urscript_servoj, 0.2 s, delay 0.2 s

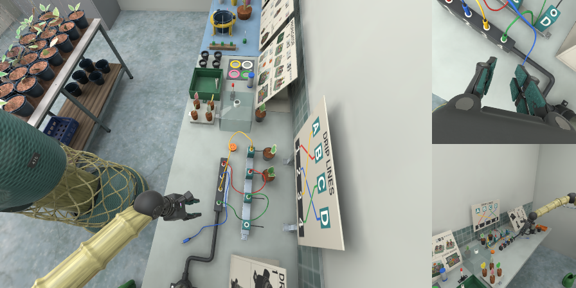R joints 113 37 57 102 85 52 52, 844 -125 128, 39 10 -92, 26 -97 0, 40. Torso joints 606. Base. Camera 990 -211 913, -9 43 -90, 99 8 -6
servoj([1.9741, 0.6373, 0.9915, 1.7786, 1.4846, 0.9135, 0.9128])
rq_move(165)
set_torso([0.606])
set_base([0.000, 0.000, 0.0000])

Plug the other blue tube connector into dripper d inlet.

servoj([1.9197, 0.6713, 0.9914, 1.5883, 1.8418, 1.1819, 0.2806])
rq_move(130)
set_torso([0.605])
set_base([0.000, 0.000, -0.0001])
